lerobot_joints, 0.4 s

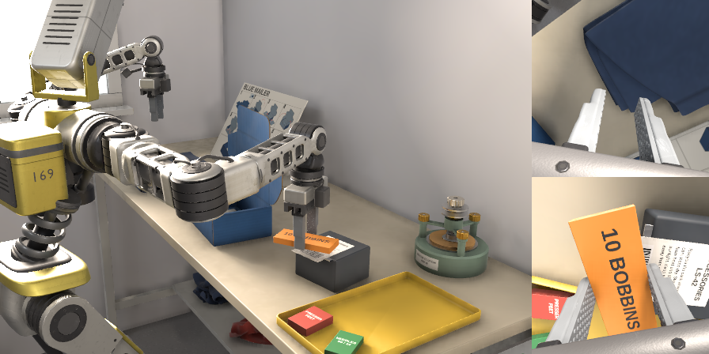R joints 91 103 -85 112 -88 96 -98, 288 -490 114, 0 0 -100, 95 30 0, 49. L joints 103 52 -81 91 99 -108 -18, 461 281 226, 1 -1 -100, 86 52 0, 30. Torso joints 337. Base. Camera -563 -1255 612, 66 68 -31, 72 -70 0
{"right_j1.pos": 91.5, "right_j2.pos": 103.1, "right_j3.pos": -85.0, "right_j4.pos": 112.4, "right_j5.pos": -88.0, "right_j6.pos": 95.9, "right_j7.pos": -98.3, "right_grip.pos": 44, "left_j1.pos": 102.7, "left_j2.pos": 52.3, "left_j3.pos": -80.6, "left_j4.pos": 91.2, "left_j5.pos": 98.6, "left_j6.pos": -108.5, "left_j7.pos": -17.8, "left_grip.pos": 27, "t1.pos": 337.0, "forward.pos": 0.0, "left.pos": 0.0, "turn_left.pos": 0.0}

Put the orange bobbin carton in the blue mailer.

{"right_j1.pos": 90.7, "right_j2.pos": 94.9, "right_j3.pos": -83.3, "right_j4.pos": 125.7, "right_j5.pos": -85.6, "right_j6.pos": 96.0, "right_j7.pos": -90.9, "right_grip.pos": 35, "left_j1.pos": 102.7, "left_j2.pos": 52.3, "left_j3.pos": -80.6, "left_j4.pos": 91.2, "left_j5.pos": 98.6, "left_j6.pos": -108.5, "left_j7.pos": -17.8, "left_grip.pos": 27, "t1.pos": 336.8, "forward.pos": 0.0, "left.pos": 0.0, "turn_left.pos": 0.0}
